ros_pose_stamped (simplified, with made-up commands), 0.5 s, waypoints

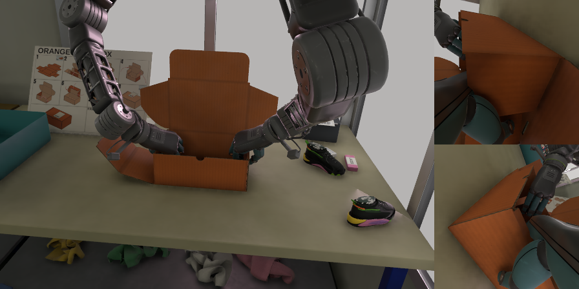R 165 -88 41, 29 43 -85, -83 56 0, 9, tips 14 37 122, 22 60 125, 4 60 124, -12 59 121. L -9 61 30, 38 61 -70, -82 57 5, 0, tips 17 -44 120, 20 -58 124, 4 -55 123, -12 -57 122. Base. Camera -333 -773 495, 45 78 -43, 87 -49 4
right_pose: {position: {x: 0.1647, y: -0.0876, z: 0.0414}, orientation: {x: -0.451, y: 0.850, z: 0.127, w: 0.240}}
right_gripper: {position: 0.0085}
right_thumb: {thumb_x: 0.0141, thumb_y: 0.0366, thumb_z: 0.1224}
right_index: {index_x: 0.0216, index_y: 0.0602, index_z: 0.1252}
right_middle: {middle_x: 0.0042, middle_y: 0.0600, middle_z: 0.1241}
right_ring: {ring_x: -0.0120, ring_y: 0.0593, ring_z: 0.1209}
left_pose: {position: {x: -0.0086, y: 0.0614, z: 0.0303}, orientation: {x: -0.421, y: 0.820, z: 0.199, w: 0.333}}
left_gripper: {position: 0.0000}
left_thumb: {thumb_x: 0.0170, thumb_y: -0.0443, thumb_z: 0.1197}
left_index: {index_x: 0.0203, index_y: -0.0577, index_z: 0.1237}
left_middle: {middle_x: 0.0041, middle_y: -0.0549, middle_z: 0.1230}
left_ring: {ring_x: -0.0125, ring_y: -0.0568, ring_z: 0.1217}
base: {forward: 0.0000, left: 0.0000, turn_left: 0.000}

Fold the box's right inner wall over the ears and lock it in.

right_pose: {position: {x: 0.1645, y: -0.0882, z: 0.0316}, orientation: {x: -0.458, y: 0.828, z: 0.101, w: 0.307}}
right_gripper: {position: 0.0000}
right_thumb: {thumb_x: 0.0176, thumb_y: 0.0390, thumb_z: 0.1225}
right_index: {index_x: 0.0201, index_y: 0.0518, index_z: 0.1227}
right_middle: {middle_x: 0.0039, middle_y: 0.0579, middle_z: 0.1230}
right_ring: {ring_x: -0.0126, ring_y: 0.0587, ring_z: 0.1209}
left_pose: {position: {x: -0.0089, y: 0.0643, z: 0.0261}, orientation: {x: -0.417, y: 0.815, z: 0.206, w: 0.345}}
left_thumb: {thumb_x: 0.0176, thumb_y: -0.0573, thumb_z: 0.1146}
left_index: {index_x: 0.0201, index_y: -0.0459, index_z: 0.1193}
left_middle: {middle_x: 0.0042, middle_y: -0.0532, middle_z: 0.1223}
left_ring: {ring_x: -0.0125, ring_y: -0.0571, ring_z: 0.1217}
base: {forward: -0.0001, left: 0.0001, turn_left: 0.000}
